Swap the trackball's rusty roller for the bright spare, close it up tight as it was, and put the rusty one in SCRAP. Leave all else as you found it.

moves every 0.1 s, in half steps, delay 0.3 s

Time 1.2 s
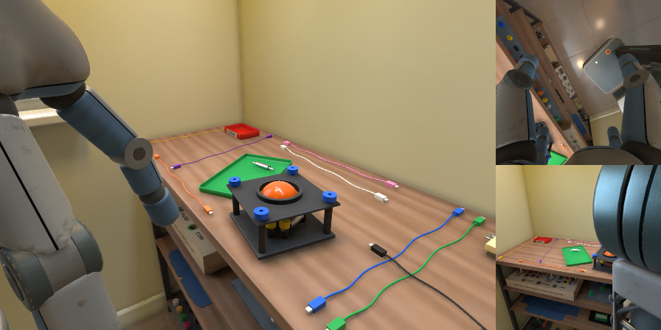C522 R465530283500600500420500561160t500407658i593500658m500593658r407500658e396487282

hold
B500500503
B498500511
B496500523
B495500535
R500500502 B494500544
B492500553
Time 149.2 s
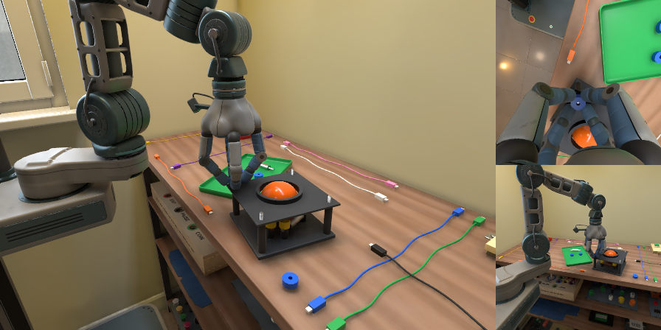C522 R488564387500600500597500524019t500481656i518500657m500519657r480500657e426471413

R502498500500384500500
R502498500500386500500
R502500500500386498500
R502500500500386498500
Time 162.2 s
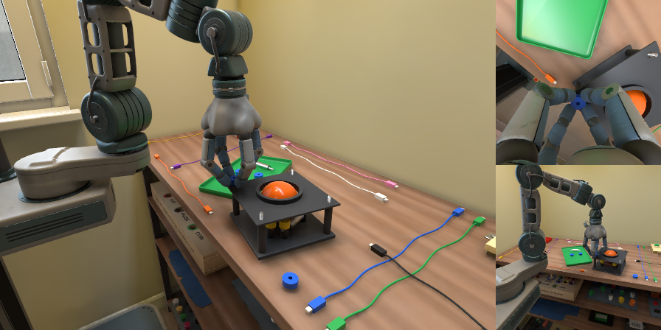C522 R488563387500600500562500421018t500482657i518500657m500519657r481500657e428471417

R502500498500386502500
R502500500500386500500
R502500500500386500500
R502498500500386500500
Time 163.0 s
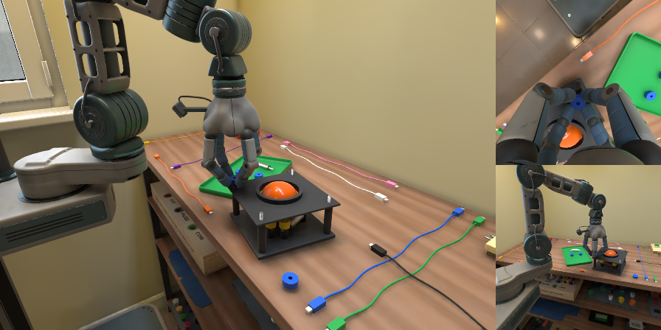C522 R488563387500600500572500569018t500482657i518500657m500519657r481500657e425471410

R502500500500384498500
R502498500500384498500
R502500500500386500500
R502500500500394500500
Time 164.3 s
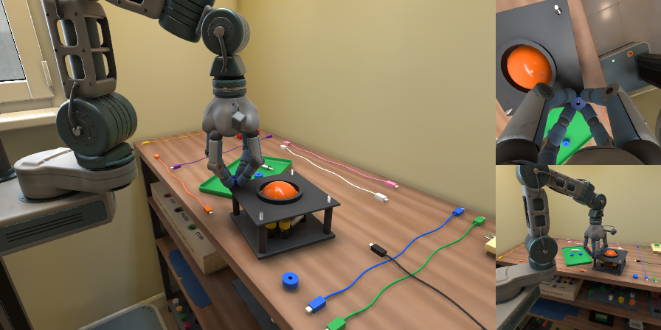C522 R488563387500600500418500557018t500482656i518500657m500519657r481500657e422471399

R500500500500610500500t500495500i504500500m500504500r496500500
R500500502500614500500r496500500
R500500500500614500500t500498500r498500500
R500500500500614500500t500499500i503500500m500502500r499500500
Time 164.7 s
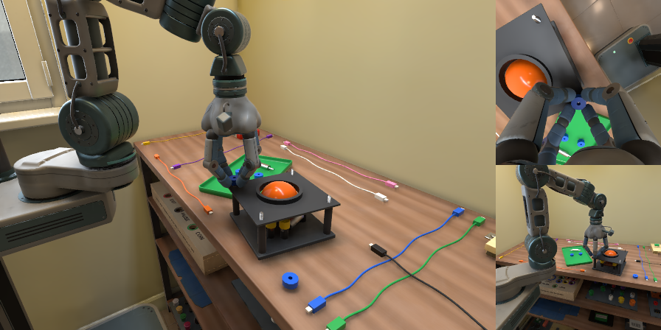C522 R488563387500600500441500581022t500480657i520500658m500521658r479500657e423471401

R500500500500614500500r499500500
R500500502500614500500t500499501
R500500500500614500500t500499501
R500500500500614502500
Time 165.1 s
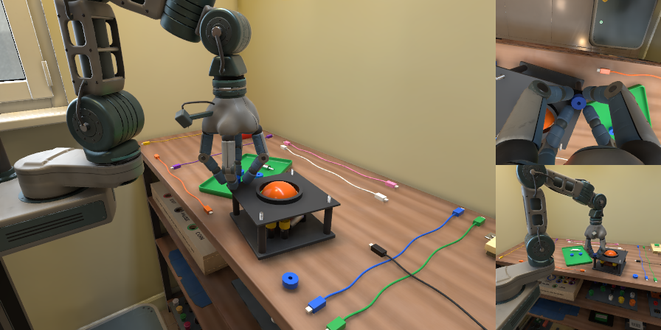C522 R488563387500600500520500598029t500476657i523500658m500524658r476500657e424471406

R500500500500614502500
R500500500500614500500
R500500500498614500500
R500500500500614500500
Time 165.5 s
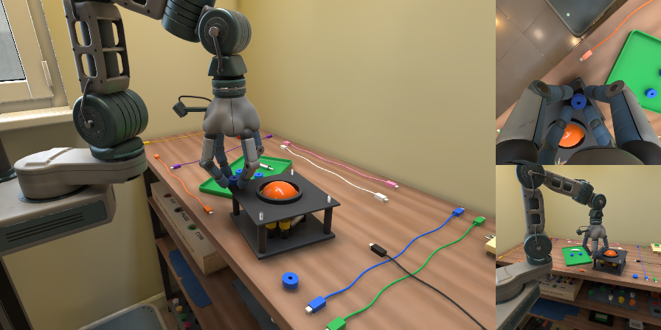C522 R488563387500600500586500551031t500475658i525500658m500525658r475500657e425471410

R500500500500614500500
R500500500500614500500
R500500502500614500500
R500500500500614500500
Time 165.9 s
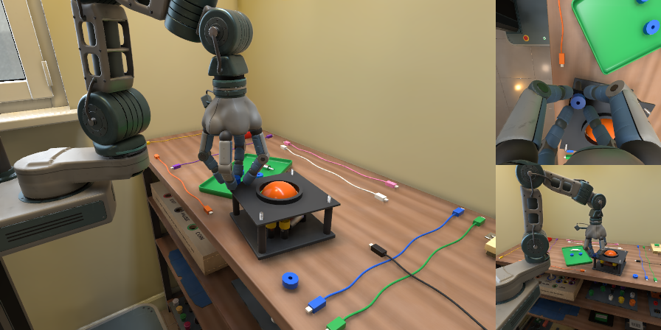C522 R488563387500600500595500470031t500475658i525500658m500525658r475500657e427471414

R500498500500614500500
R500498500500616500500
R500500500500614500500
R500500500500614500500
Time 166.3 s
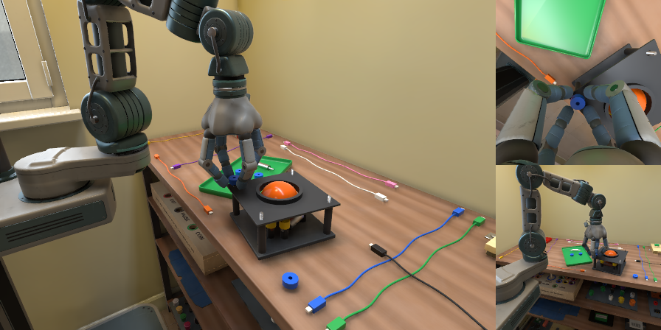C522 R488563387500600500542500409031t500475658i525500658m500525658r475500657e428471417

R500500500500614500500
R500500500500614500500
R500500500498614500500
R500500500498606500500
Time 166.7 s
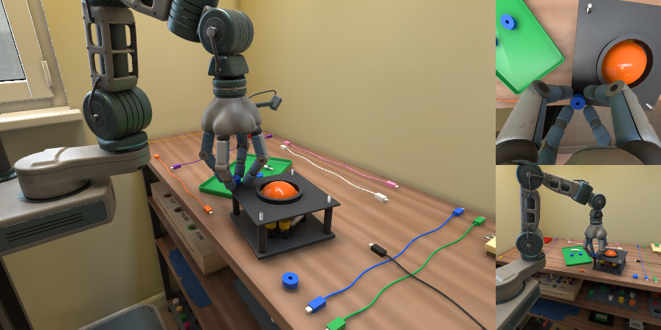C522 R488563387500600500460500408031t500475658i525500658m500525658r475500657e429472419

R500500500500568500500
R500500500500526500500
hold
hold
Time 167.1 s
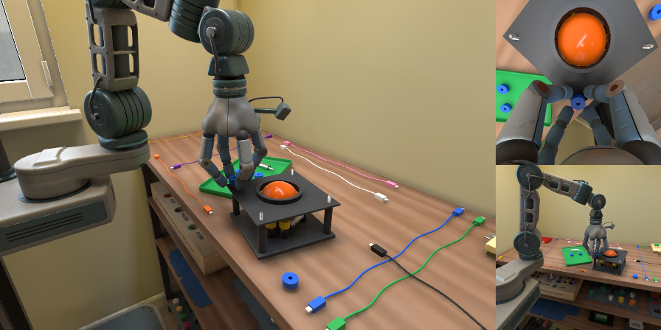C522 R488563387500600500406500466031t500475658i525500658m500525658r475500657e430472421

Rt500505500i494500500m500494500r504500501
hold
Rt500505500i494500500m500494500r505500500
R500500500500490500500t500505500i494500500m500499500r506500500
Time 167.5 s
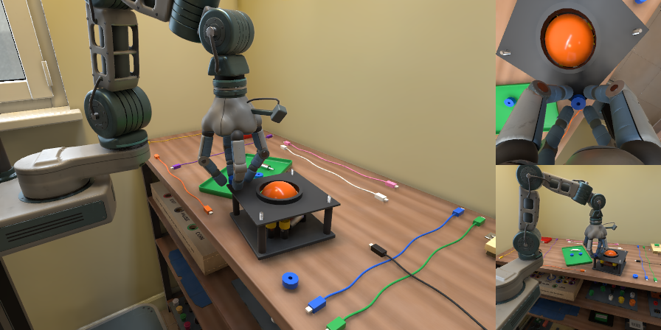C522 R488563387500600500403500477031t500475658i525500658m500525658r475500657e430472421

R500500500500452500500t500501500i497500499m500497499r503500499
R500500500500412500500t500505497i491500495m500490495r509500495
R500500500500390500500t500510494i484500491m500482491r516500491
R500500500500386500500t500512493i481500489m500480489r519500489
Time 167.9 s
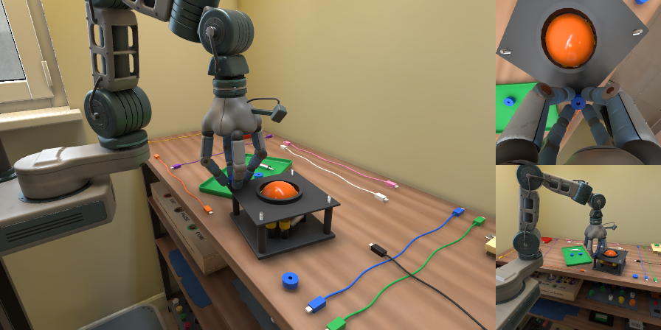C522 R488563387500600500403500474022t500480658i520500658m500521658r479500658e430472421

R500498500502386500500t500511494i482500490r519500490
R500498500502386500500m500481490
R500498500500386500500
R500498500500386500500r518500491
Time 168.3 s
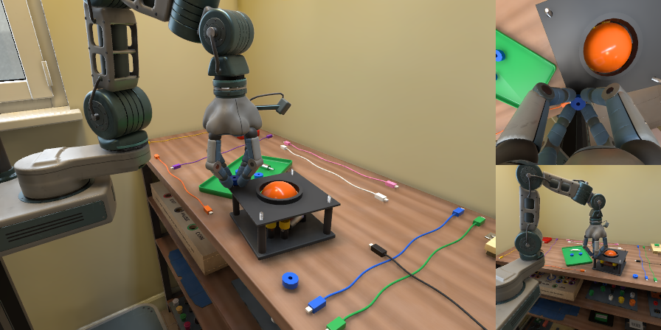C522 R488563387500600499444499417019t500481657i518500657m500520657r480500657e429472420

R500498498500384500500
R500498498500384500500
R500498498500386500500
R500498498500386500500
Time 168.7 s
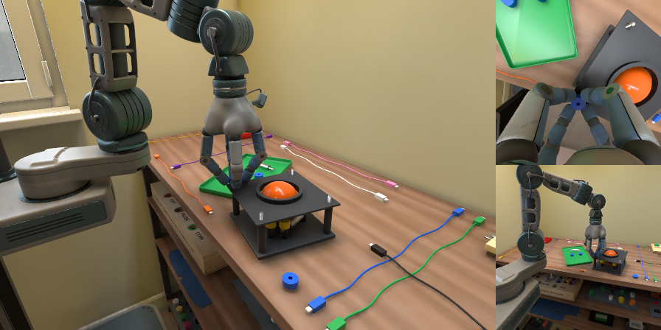C522 R488563387500600500524500403019t500481657i518500657m500519657r480500657e429472418

R500498498500386500500
R502498498500386500500
R502498498500386502500
R502498498500386500500
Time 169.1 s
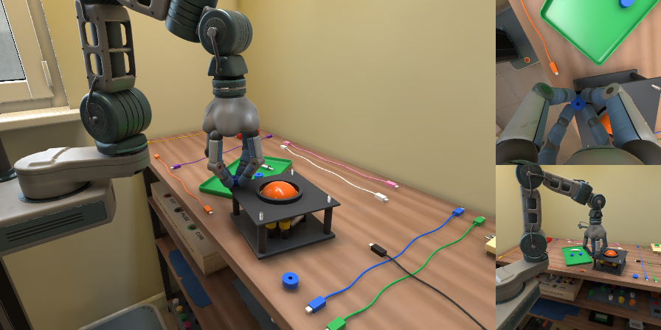C522 R488563387500600500588500453019t500481657i518500657m500519657r480500657e427471416

R502498498500386500500
R502498498500386500500
R502498500500386500500
R502498500500386500500
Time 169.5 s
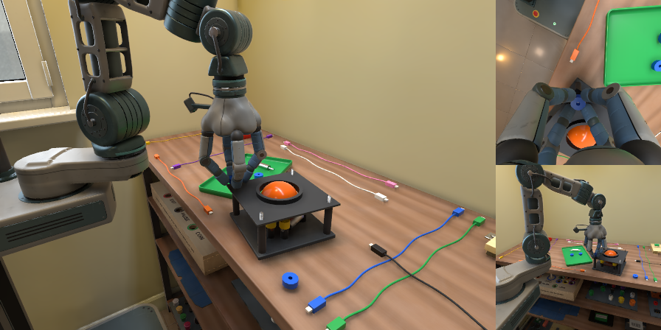C522 R488563387500600500594500534019t500481657i518500657m500519657r480500657e426471412

R502498500500386500500
R502498500500386500500
R502500500500386500500
R502500500500386500500
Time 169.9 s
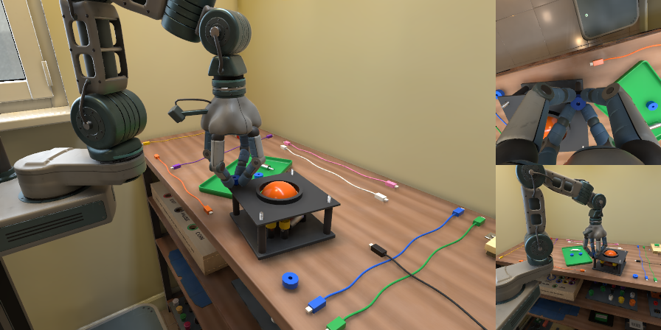C522 R488563387500600500538500592019t500481656i518500657m500519657r480500657e424471408

R502500500502386500500
R500498500502392500500
R500496500500432498500
R500494500500474498500
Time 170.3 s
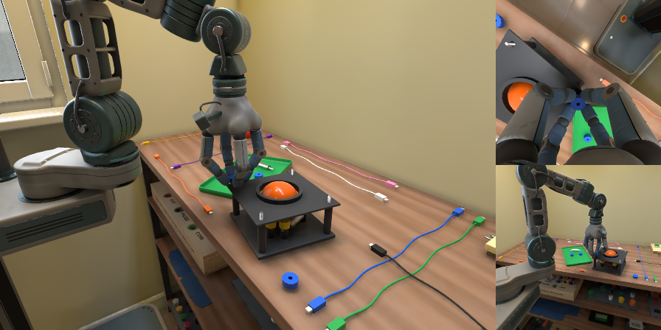C522 R488563387500600500457500590019t500482656i518500657m500519657r480500657e423471403

R500496500500496500500
hold
hold
R501490504
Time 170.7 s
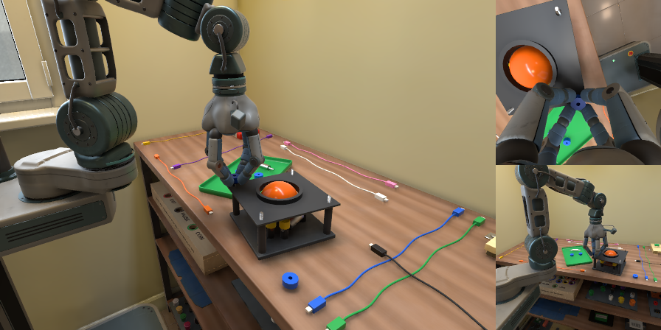C522 R488562387500600500418500557019t500482656i518500657m500519657r480500657e422471399

R502482510
R507486539
R514496573500498500500
R520504604500496500500
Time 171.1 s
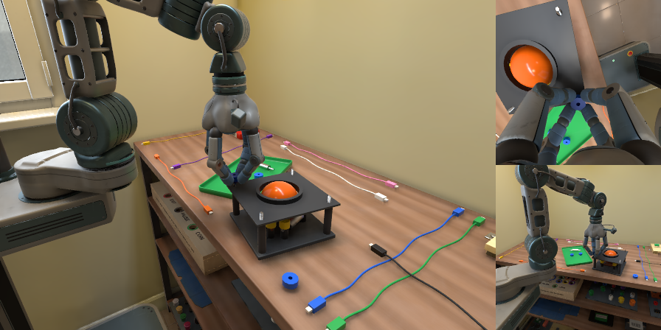C522 R488562387500600500418500557019t500482656i518500657m500519657r480500657e422471399

R521508622500496500500
R523510632500494500500
R524512636
R524514638502496500500
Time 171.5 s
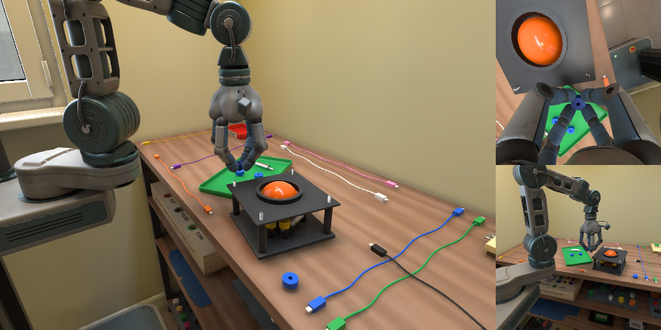C522 R491560400500600500417500556019t500482656i518500657m500519657r480500657e422471404

R524516636502494500500
R524516636t500510496i482501491
R523518634500496500500
R523520634500494500500
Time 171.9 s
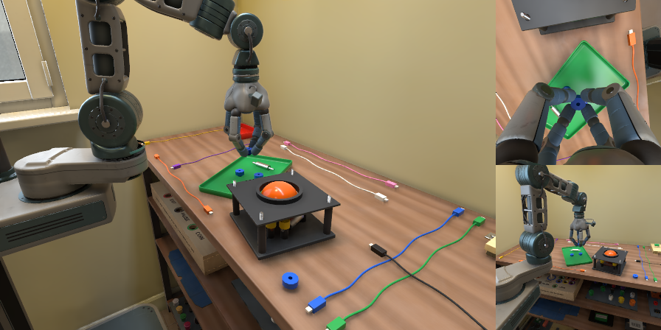C522 R495563429500600500416500554019t500482656i518500657m500519657r480500657e430471415

R525522634502494498500
R525526634502494498500
R522532630
R521538620502496500500
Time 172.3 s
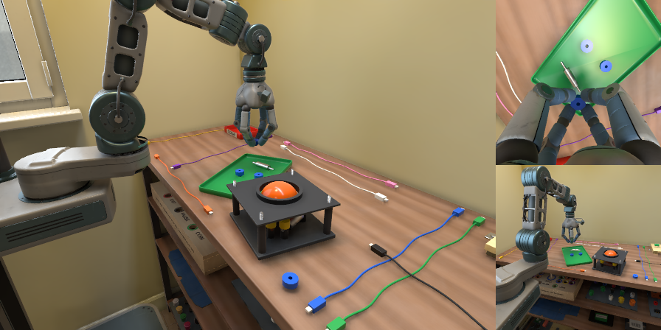C522 R501566458499600499414500550019t500482657i518500657m500519657r480500657e440474430

R519540602502496500500
R515542568
R509542539i482501490r519501490
R505534515502500498500
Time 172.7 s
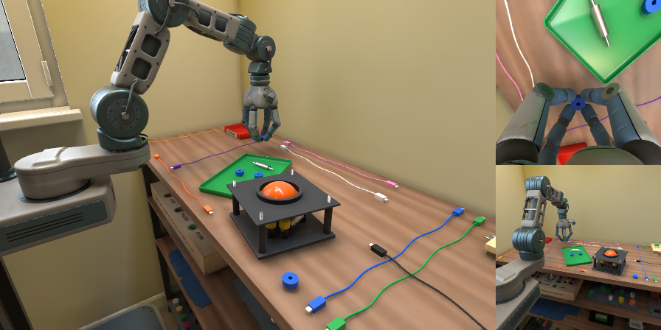C522 R505572482499600499412500548019t500482657i518500657m500519657r480500657e450482447

R503526504
R500514498
hold
hold
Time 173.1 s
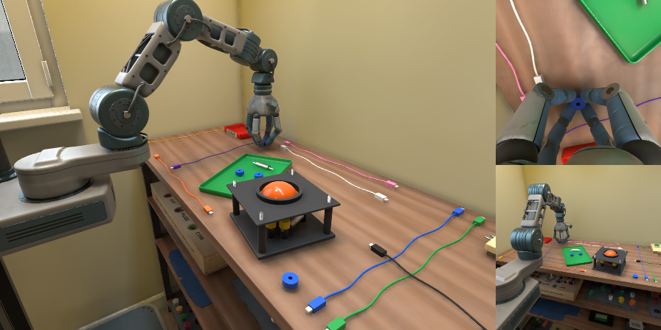C522 R507582496500600500411500546019t500482657i518500657m500519657r480500657e454489456

hold
Rt500507496i487501493m500486493r514501493
Rt500502499i495500498m500495498r505500498
Rt500499500i501500500m500501500r499500500
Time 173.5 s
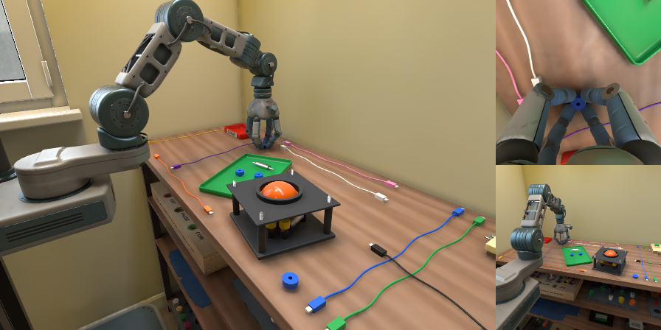C522 R507583496500600500411500546019t500482657i518500657m500519657r480500657e455489456

Rt500497500i503500500m500503500r497500500
Rt500495500i505500500m500505500r495500500
Rt500490500i510500499m500509499r491500499
Rt500493501i508500500m500507500r493500500
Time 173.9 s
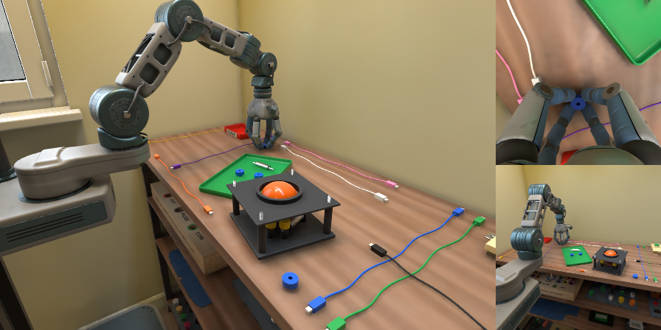C522 R507583496500600500411500546021t500480657i519500657m500521658r479500658e455489456

Rm500504500r496500500
R500498500t500499500
R500490500
R500478500
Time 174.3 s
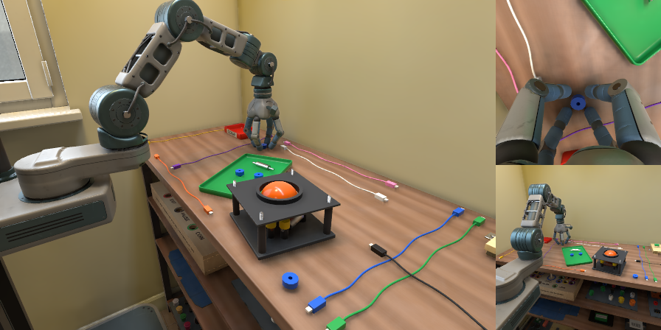C522 R507583495500600500411500546039t500471657i528500657m500529657r471500657e455489456

R500464492
R501456482500502500500
R500460459500508500500
R499472443500510500500
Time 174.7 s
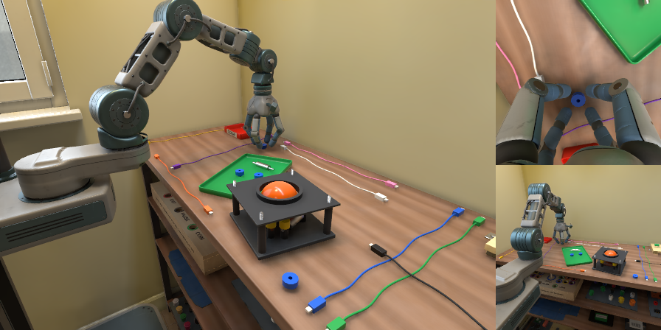C522 R507580495500600500411500546040t500471657i529500657m500529657r471500657e454488455

R501486449500508502500
R500496469500506502500
R502502487
R499502496
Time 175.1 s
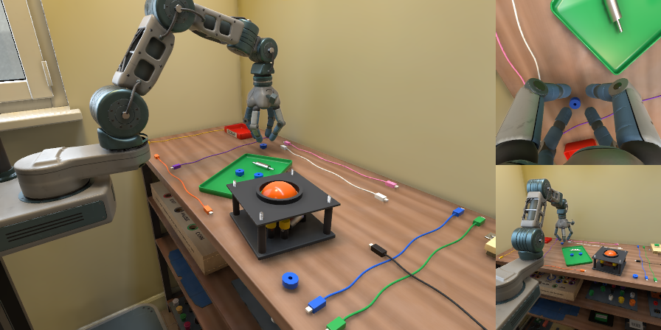C522 R507573486501600500414500551040t500471657i529500657m500529657r471500657e451484449

hold
R500500500
R500498500t500494500i507500500m500507500r494500500
R501490494t500482500i518500500m500519500r482500500
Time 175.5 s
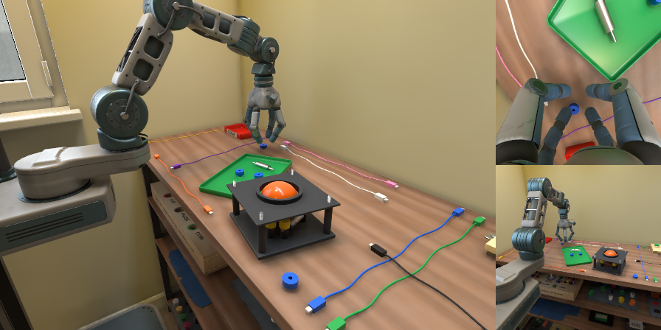C522 R508573484500600501415500552040t500471657i529500657m500529657r471500657e451483447

R501482484500502500500t500471500i529500500m500529500r471500500
R500474457500508500500t500474500i526500500m500526500r473500500
R502470433500512500500
R503468408500516500500
R502472394498518500500
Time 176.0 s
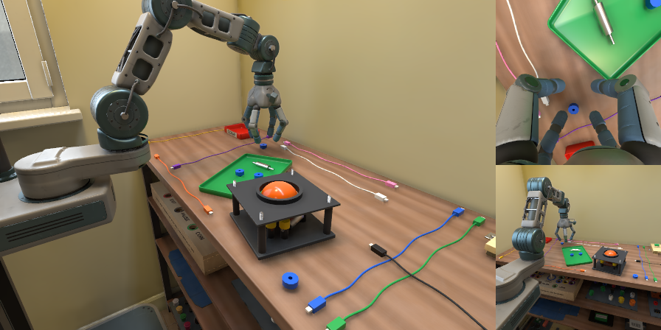C522 R508571482500600500415500553074t500453658i545500658m500546658r455500658e450482445

R501476388498520500500r499500500e474482448
R501478386500520500500i501500500
R501480386500520500500
R503480385498520502500
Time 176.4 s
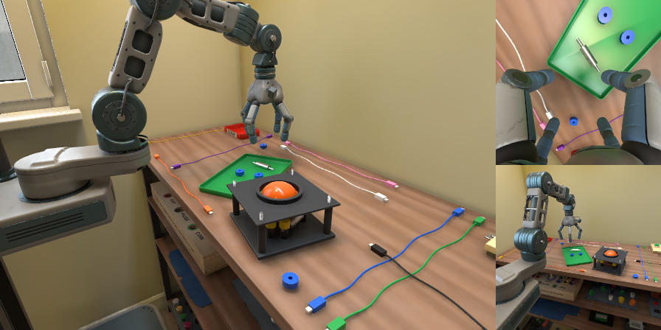C522 R508566467500600500420500560105t500438657i561500657m500561658r438500658e446477435

R503482385498520502500
R503484387500520500500
R501486386500520500500
R501488386498520500500
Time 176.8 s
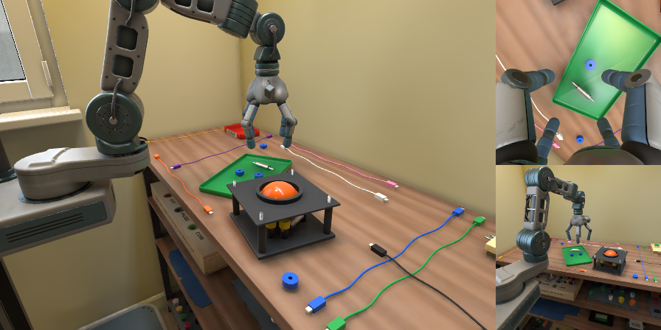C522 R508560440500600500431500573106t500437657i562500657m500562658r438500658e441474423

R503488385498520500500
R503488385500520500500
R503492384500520500500
R503494387498520500500
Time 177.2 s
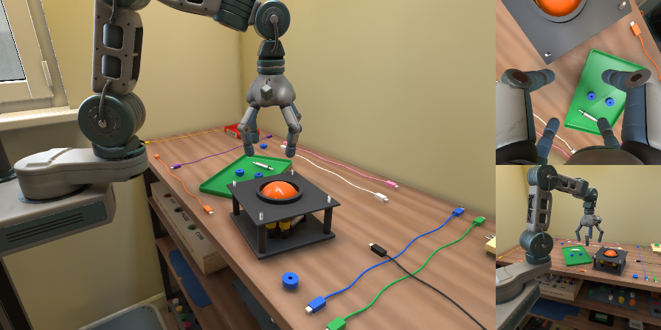C522 R509557416500600500443500582106t500437657i562500657m500562658r438500658e439473413

R502496400498518500500
R500500414500514500500
R501506439500510500500
R501508463500506500500
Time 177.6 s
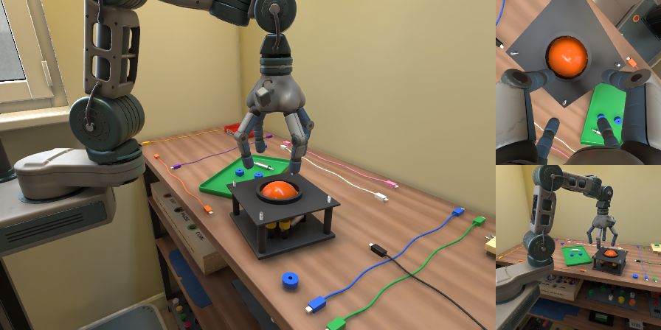C522 R509555392500600500455500589106t500437657i562500657m500562658r438500658e440474404

hold
R500502498
R500500500
hold
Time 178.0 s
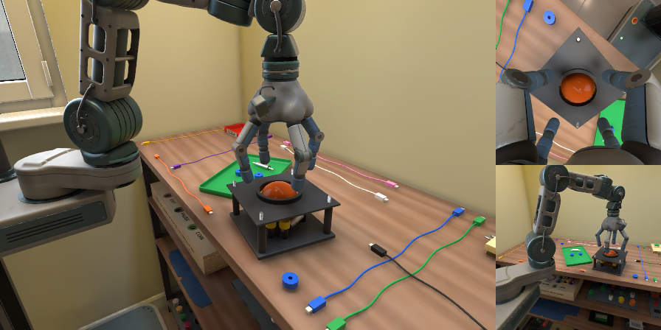C522 R509556378500600501463499593106t500437657i562500657m500562658r438500658e442475397

hold
R500508500
R498518500
R498530500500502500500
R500536500
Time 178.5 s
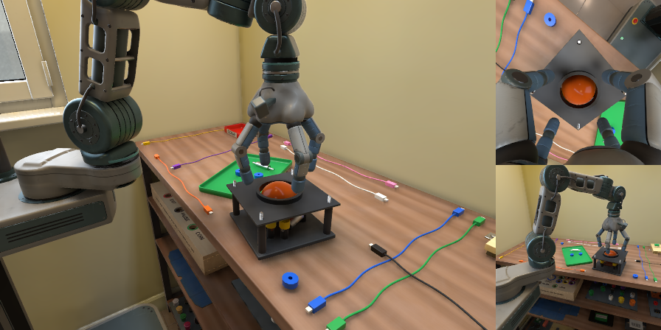C522 R509556377500600500463500593106t500437657i562500657m500562658r438500658e442475397

R500532502
R500524500
hold
R500504500
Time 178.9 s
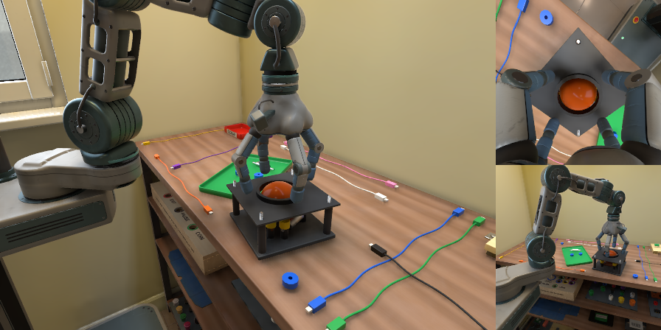C522 R509562377500600500464499593106t500437657i562500657m500562658r438500658e443475397

hold
Rm500501500
Rt500506500i494500500m500494500r506500500
Rt500512500i488500500m500488500r512500500
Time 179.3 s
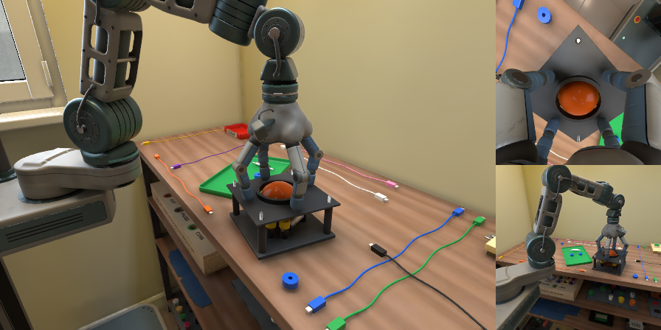C522 R509565377500600500463500593106t500437657i562500657m500562658r438500658e444476397

Rt500512500i488500500
Rt500511500i489500500m500489500r511500500
Rt500503499i495500499m500495499r505500499
Rt500505499i491500499m500490498r510500498
Rt500508499i488500498m500486498r513500498
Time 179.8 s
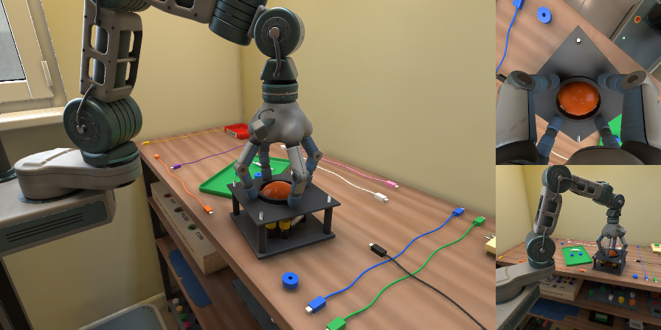C522 R509565377500600500463500593086t500448657i553500657m500553658r447500658e444476397

R500496500m500487498
R500486500
R500472500
R501464504
R513460516500498500500
R526462530500496500500
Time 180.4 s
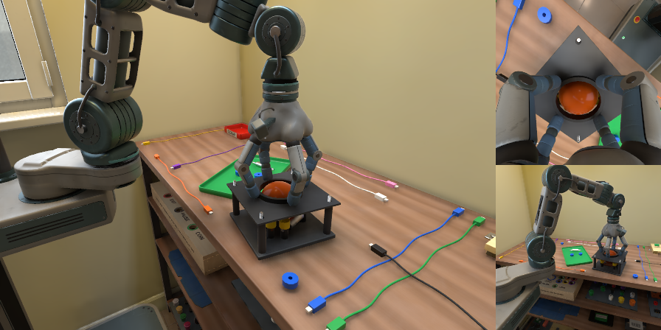C522 R509564377500600500463500593083t500450657i551500657m500551657r449500657e444476397

R537474548500494500500
R546486559500494500500
R553494565500494500500
R558498569500494500500
